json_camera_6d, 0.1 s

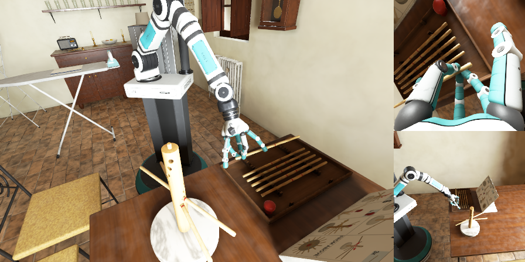R 174 96 738, 28 96 9, -34 1 94, 5, tips 0 -10 145, 90 -29 145, 6 9 146, -6 9 146, -90 -29 145. Base. Camera 589, -7 -83 -55
{"arm": {"position": [0.174, 0.096, 0.738], "rotation": [-0.900, 0.293, -0.323, -0.336, 0.006, 0.942], "gripper": 0.005, "thumb": [0.000, -0.010, 0.145], "index": [0.090, -0.029, 0.145], "middle": [0.006, 0.009, 0.146], "ring": [-0.006, 0.009, 0.146], "little": [-0.090, -0.029, 0.145]}, "base": [0.000, 0.000, 0.000]}

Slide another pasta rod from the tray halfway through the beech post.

{"arm": {"position": [0.141, 0.090, 0.735], "rotation": [-0.919, 0.280, -0.278, -0.291, -0.007, 0.957], "gripper": 0.011, "thumb": [0.000, 0.015, 0.126], "index": [0.089, -0.029, 0.145], "middle": [-0.008, -0.010, 0.129], "ring": [0.007, -0.010, 0.129], "little": [-0.090, -0.029, 0.145]}, "base": [0.000, 0.000, 0.000]}
